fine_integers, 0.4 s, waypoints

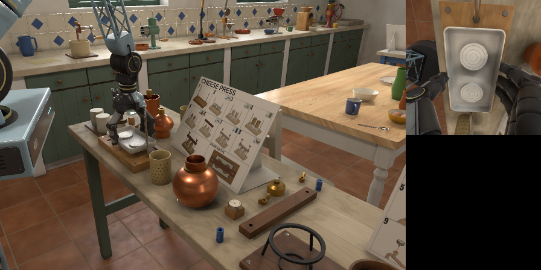R 389 420 73, -2 2 -100, 92 39 -1, 104, tips 0 -67 176, 30 61 178, 0 61 178, -30 61 178. Camera 336 -713 580, 26 87 -42, 96 -28 0
38880,42028,7330,-17128,-25993,-45,10429,0,-6660,17614,3034,6090,17838,0,6099,17798,-3034,6110,17816

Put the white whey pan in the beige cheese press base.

39119,42040,5821,-17128,-25991,-46,8983,0,-4273,17610,3034,4823,17844,0,4840,17808,-3034,4850,17834
